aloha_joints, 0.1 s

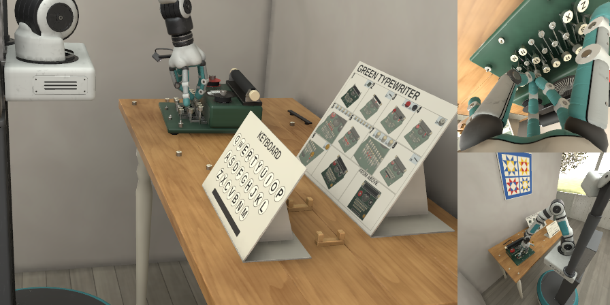R joints -28 18 131 -24 20 53, 470 177 92, 26 -2 -97, 96 -7 26, 5, tips 0 -10 146, 109 -35 132, 7 8 147, -7 8 147, -113 -37 129. Torso joints 669. Base. Camera 26 -1667 580, 27 90 -33, 96 -27 7
[-0.484, 0.310, 2.283, -0.410, 0.352, 0.932, 0.03, 0.000, -0.010, 0.146, 0.109, -0.035, 0.132, 0.007, 0.008, 0.147, -0.007, 0.008, 0.147, -0.113, -0.037, 0.129, 0.669, 0.000, 0.000, 0.000]

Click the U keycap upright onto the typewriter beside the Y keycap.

[-0.495, 0.327, 2.274, -0.425, 0.345, 0.960, 0.02, 0.000, -0.010, 0.146, 0.113, -0.037, 0.129, 0.006, 0.008, 0.147, -0.006, 0.008, 0.147, -0.113, -0.037, 0.129, 0.669, 0.000, 0.000, 0.000]
